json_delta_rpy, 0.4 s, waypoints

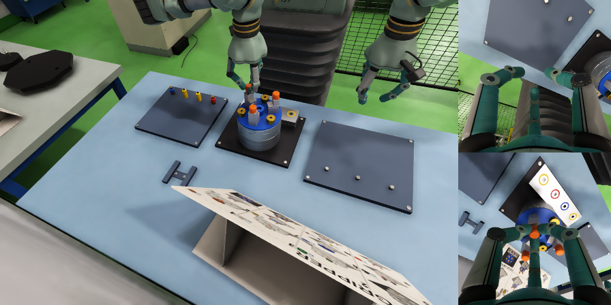R 432 -42 169, 0 0 -100, -25 97 0, 12, tips 0 -14 145, 12 7 145, -13 7 145. L 386 260 178, 0 0 -100, 85 -53 0, 39, tips 0 28 147, 24 -14 147, -24 -14 147. Base. Camera 937 171 590, -52 -32 -79, -41 91 -10

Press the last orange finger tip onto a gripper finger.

{"right": {"position": {"x": -0.2, "y": 0.3, "z": -18.6}, "rotation": {"roll": -0.1, "pitch": 0.1, "yaw": 5.2}, "thumb": {"thumb_x": 0.0, "thumb_y": 21.2, "thumb_z": -12.7}, "index": {"index_x": -25.3, "index_y": -15.1, "index_z": -18.7}, "middle": {"middle_x": 27.0, "middle_y": -17.1, "middle_z": -21.0}}, "left": {"position": {"x": 0.2, "y": 0.1, "z": -0.1}, "index": {"index_x": -0.1, "index_y": 0.3, "index_z": -0.2}, "middle": {"middle_x": 0.1, "middle_y": 0.0, "middle_z": 0.0}}}
